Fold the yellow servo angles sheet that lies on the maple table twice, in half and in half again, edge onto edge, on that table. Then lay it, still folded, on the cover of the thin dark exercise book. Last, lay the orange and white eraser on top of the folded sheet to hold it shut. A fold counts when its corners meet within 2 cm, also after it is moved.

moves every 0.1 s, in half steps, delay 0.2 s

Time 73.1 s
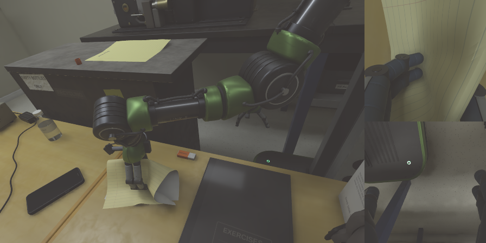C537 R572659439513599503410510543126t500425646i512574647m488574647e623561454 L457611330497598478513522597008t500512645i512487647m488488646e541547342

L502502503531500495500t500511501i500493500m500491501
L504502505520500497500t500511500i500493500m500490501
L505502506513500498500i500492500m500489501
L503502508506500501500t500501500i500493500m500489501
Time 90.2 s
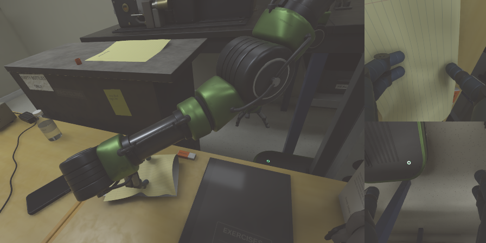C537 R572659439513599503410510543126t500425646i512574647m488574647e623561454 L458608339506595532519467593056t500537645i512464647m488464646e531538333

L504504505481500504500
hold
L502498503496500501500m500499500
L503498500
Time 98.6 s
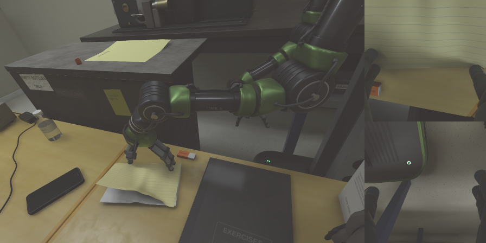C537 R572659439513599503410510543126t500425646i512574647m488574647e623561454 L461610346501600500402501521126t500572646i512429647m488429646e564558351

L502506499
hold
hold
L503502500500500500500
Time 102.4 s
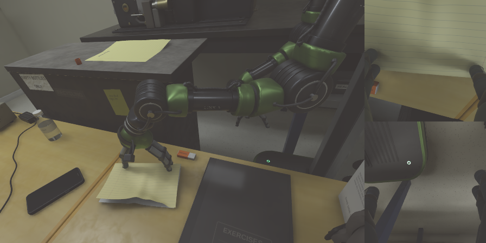C537 R572659439513599503410510543126t500425646i512574647m488574647e623561454 L460608342501600500401501511126t500572646i512429646m488429646e562557350

L502514499
L502510499
Lt500499500m500501500
Lt500495501i500504501m500504501
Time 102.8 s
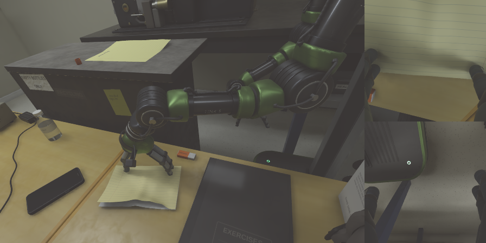C537 R572659439513599503410510543126t500425646i512574647m488574647e623561454 L460611342501600500401501511126t500572646i512429646m488429646e563557350

L503500500t500491502i500508502m500508502
Lt500487504i500511503m500510503
L503498500t500488503m500509502
Lt500490502i500508501m500507501
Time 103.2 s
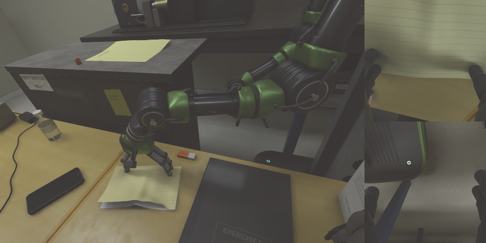C537 R572659439513599503410510543126t500425646i512574647m488574647e623561454 L459611342500600500401500511119t500568646i512432647m488433647e563557350

Li500505501
Lt500494500i500505500m500504500
Lt500494500i500504500m500504500
Li500505500
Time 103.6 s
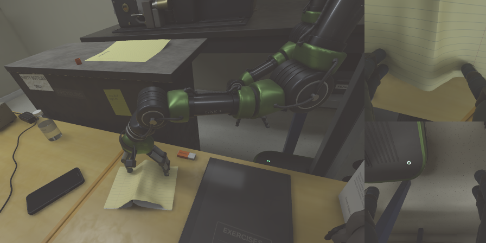C537 R572659439513599503410510543126t500425646i512574647m488574647e623561454 L459611342500600500401500511103t500560648i512439649m488441649e563557350

L503500500t500494500i500505500m500504500
Lt500495500i500505500m500504500
hold
Lt500499499i500502499m500501499
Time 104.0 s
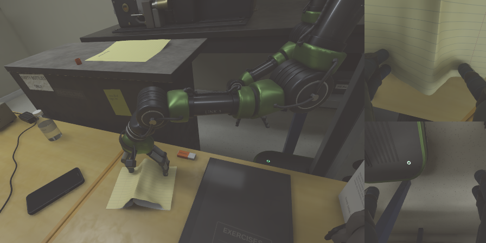C537 R572659439513599503410510543126t500425646i512574647m488574647e623561454 L459611342500600500401500511093t500554648i512444648m488445649e563557350

Lt500501499i500500499m500499499
Lt500502499i500499499
L503500500t500503499i500498499m500497499
Lt500503499i500498499
Lt500504499m500498499
Lt500500499i500502499m500501499
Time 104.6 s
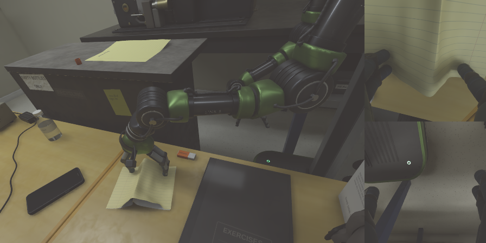C537 R572659439513599503410510543126t500425646i512574647m488574647e623561454 L460611342501600500401501511096t500557646i512443647m488444647e563557350

Lt500496500i500503500m500502500
Lt500490501i500507501m500506501
Lt500487501i500509501m500509501
Lt500489500i500509500m500509500
Lt500491500i500508500m500508500
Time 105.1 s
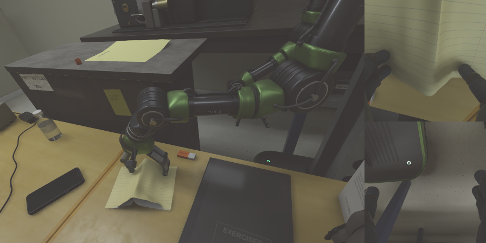C537 R572659439513599503410510543126t500425646i512574647m488574647e623561454 L460611341501600500401501511089t500553646i512447647m488446647e563557350

Lt500493499i500507499m500507499
Li500506500
hold
Lt500501500i500501500m500501500
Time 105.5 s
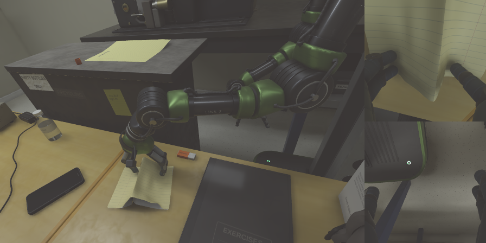C537 R572659439513599503410510543126t500425646i512574647m488574647e623561454 L460611341501600500401501511070t500542646i512455646m488456647e563557350

Lt500504500i500498500m500497500
Lt500507500i500496500m500495500
Li500496500
Lt500505500i500496500
Lt500504500
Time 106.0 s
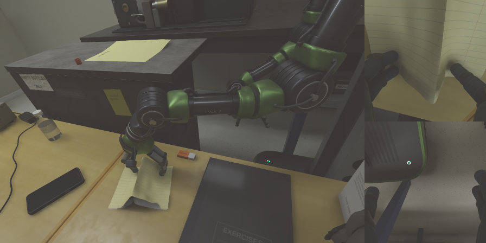C537 R572659439513599503410510543126t500425646i512574647m488574647e623561454 L460611342501600500401501511075t500547645i512454646m488454646e563557350

Lt500501500
Lm500501500
Lt500494500i500504500m500504500
Lt500490500i500508500m500508500
Lt500487500i500510500m500510500
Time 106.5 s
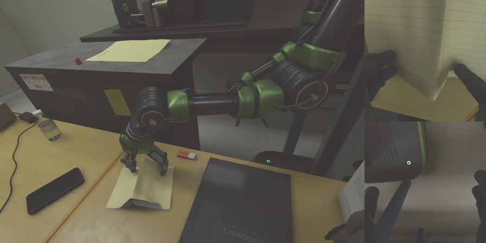C537 R572659439513599503410510543126t500425646i512574647m488574647e623561454 L460611341501600500401501511078t500548645i512453646m488454646e563557350

Lt500488499i500510500m500510500
Lt500490499i500509500m500509500
hold
Lt500499500i500503500m500502500
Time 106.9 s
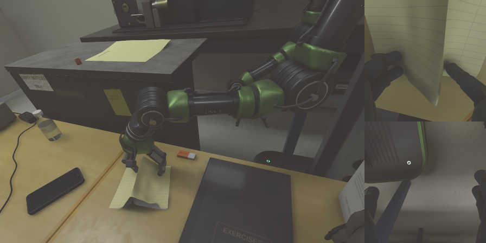C537 R572659439513599503410510543126t500425646i512574647m488574647e623561454 L460611341501600500401501511054t500535645i512462646m488464646e563557350

Lt500505501i500499500m500497500
Lt500508501i500496500m500494500
Li500496500m500494500
Lt500506500i500496500
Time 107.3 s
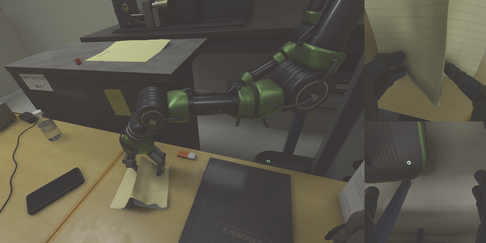C537 R572659439513599503410510543126t500425646i512574647m488574647e623561454 L460611341501600500401501511055t500537645i512463646m488465646e563557350

Lt500504500i500497500
hold
Lt500498500i500502500m500502500
Lt500495500i500503500m500503500
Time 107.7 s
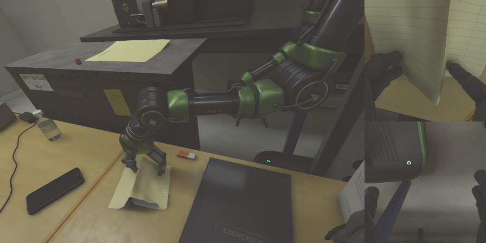C537 R572659439513599503410510543126t500425646i512574647m488574647e623561454 L460611341501600500401501511065t500542645i512460646m488461646e563557350

Lt500490499i500507500m500507500
Lt500488498i500509499m500509499
Lt500488498i500510499m500509499
Lt500491499i500509499m500509499
Li500507500
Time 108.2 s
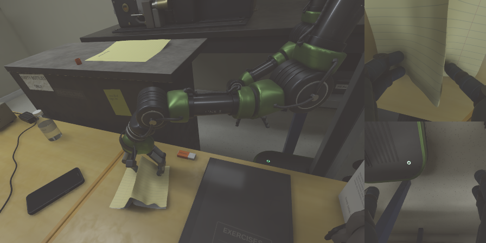C537 R572659439513599503410510543126t500425646i512574647m488574647e623561454 L460611341501600500401501511048t500532644i512466646m488468646e563557350

Lm500504500
Lt500499501
Lt500501501i500501500m500500501
Lt500503502i500499501m500498501
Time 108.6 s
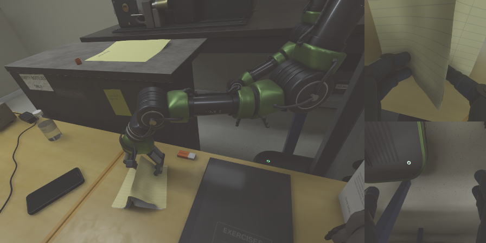C537 R572659439513599503410510543126t500425646i512574647m488574647e623561454 L460611341501600500401501511035t500526644i512473646m488475645e563557350

Lt500499500i500502500m500501500
Lt500495499i500505499m500504499
Lt500493499i500506499m500505499
Lt500493499i500506499m500505499
Lt500492498i500507499m500506499
